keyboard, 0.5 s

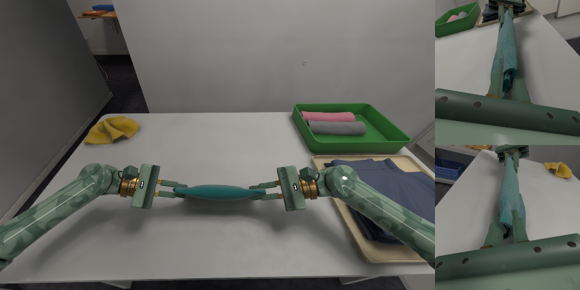R 104 437 244, -94 33 4, -11 -40 91, 16. L -100 436 250, 94 34 4, -11 42 -90, 14. Base. Head 0 45. Camera 522, 0 71 71, 100 0 0

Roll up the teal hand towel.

R> a1 r10 w12 i17 q6 j1 x7 L> d1 r10 w10 i17 e6 l1 x7
